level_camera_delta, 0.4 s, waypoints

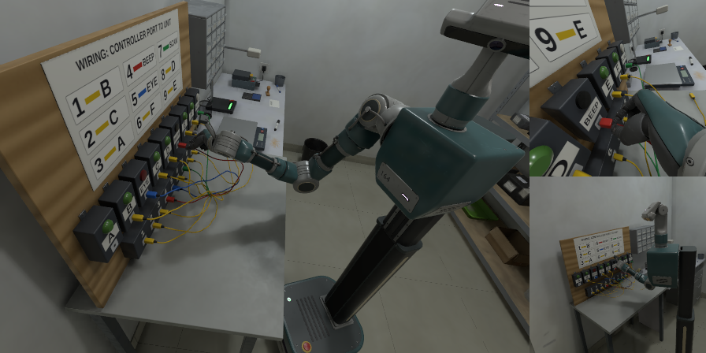R -201 564 783, -78 62 7, 9 0 100, 0, tips 13 39 123, 16 54 125, 7 45 63, -10 43 56, -22 42 51. Base. Camera 1562, 10 65 76, 99 -15 0

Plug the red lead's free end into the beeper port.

R493499498500499500500t506526487i505473486m500500500r500500500l500500500 B500500500
